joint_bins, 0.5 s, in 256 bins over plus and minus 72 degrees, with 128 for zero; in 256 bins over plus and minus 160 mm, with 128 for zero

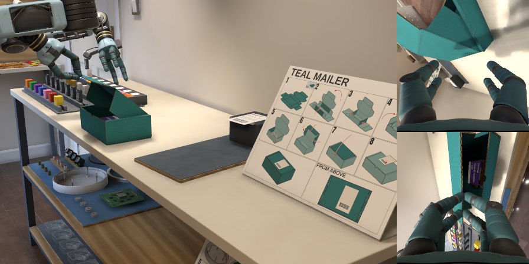R joints 97 13 -97 125 -129 100 112, 417 19 1023, 71 -1 -70, -70 1 -71, 0, tips 19 -3 131, 19 9 132, -19 5 131, -19 -6 131. L joints 68 31 -54 60 -77 86 78, 591 120 995, -4 -70 -72, 56 58 -59, 84, tips 18 50 131, 19 -50 131, -19 -50 131, -19 50 131. Torso joints 701. Base. Camera -53 -1491 1275, 50 82 -28, 85 -52 -1

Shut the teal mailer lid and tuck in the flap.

128 128 128 128 128 128 128 0 128 126 129 128 131 129 128 131 130 128 124 130 128 110 122 112 123 118 125 192 128 128 128 128 128 128 128 128 128 128 128 128 128 128 128 128
